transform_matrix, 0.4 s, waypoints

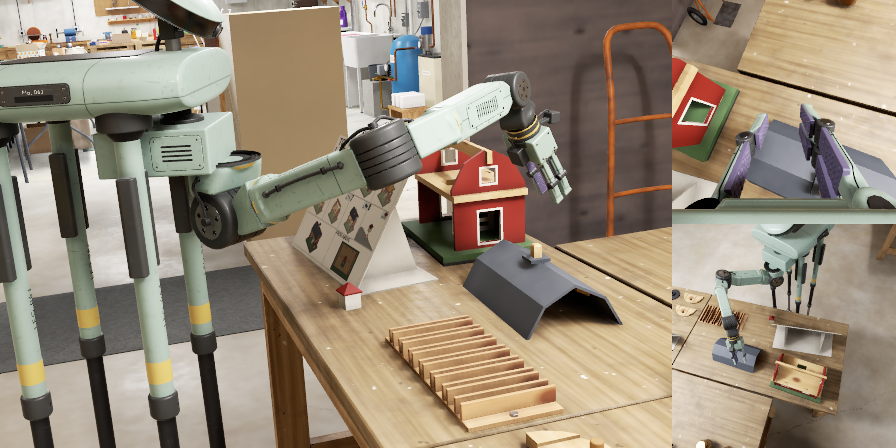R 827 222 200, 36 38 -85, 63 -77 -7, 40. Base. Camera 608 -1505 614, -12 96 -26, 99 11 -7
matrix: 0.683 0.634 0.364 0.827 0.515 -0.771 0.376 0.222 0.518 -0.069 -0.852 0.200; gripper: 0.040
base: 0.000 0.000 0.000

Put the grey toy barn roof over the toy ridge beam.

matrix: 0.856 0.330 0.398 0.774 0.299 -0.944 0.139 0.095 0.422 0.000 -0.907 0.159
